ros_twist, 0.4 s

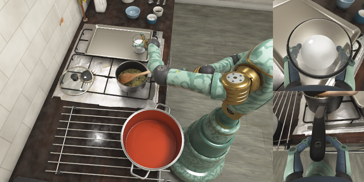R 285 180 100, 54 62 -57, 73 -68 -5, 23, tips 0 -17 96, 0 17 97. L 609 156 97, 80 -7 -60, -10 -100 -1, 71, tips 0 43 97, 0 -39 99. Camera -77 673 952, 43 -31 -85, -59 -81 0

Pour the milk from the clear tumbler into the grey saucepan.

right_twist: {linear: {x: 0.000, y: 0.000, z: 0.000}, angular: {x: 0.00, y: 0.00, z: 0.00}}
right_gripper: {position: 0.008}
right_thumb: {thumb_x: 0.000, thumb_y: 0.000, thumb_z: 0.000}
right_index: {index_x: 0.000, index_y: 0.005, index_z: 0.000}
left_twist: {linear: {x: -0.001, y: 0.000, z: 0.006}, angular: {x: 0.00, y: 0.00, z: 0.00}}
left_gripper: {position: 0.056}
left_thumb: {thumb_x: 0.000, thumb_y: -0.014, thumb_z: 0.000}
left_index: {index_x: 0.000, index_y: 0.021, index_z: -0.003}
